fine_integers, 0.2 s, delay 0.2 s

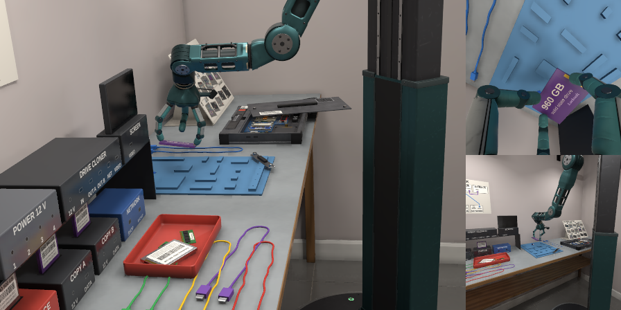R 446 -279 112, 14 -7 -99, 48 88 0, 70, tips 0 -13 131, 49 29 153, -51 30 153. Base. Camera 999 1329 602, -38 -87 -31, -90 42 -6
44639,-27888,11180,7448,28891,-545,6997,0,-1330,13119,4944,2854,15266,-5150,2973,15269,0,0,0

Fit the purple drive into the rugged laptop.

40941,-32782,11177,17220,24354,335,5543,0,-1391,13174,373,171,13657,-429,261,13762,1,0,-2
